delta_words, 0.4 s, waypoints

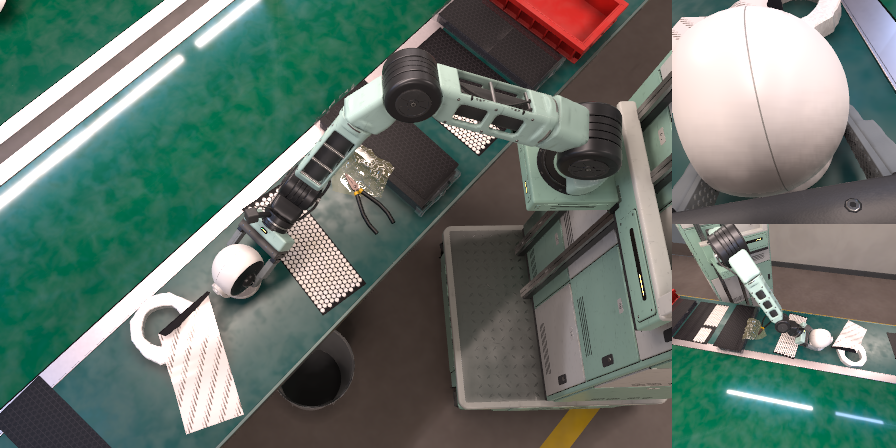R -136 1449 448, -57 54 -62, -71 6 70, 84. Camera 2241, 4 93 36, 100 -5 0

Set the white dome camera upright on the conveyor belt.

R left 1 up 11 away 1 tipaway 0 close 10
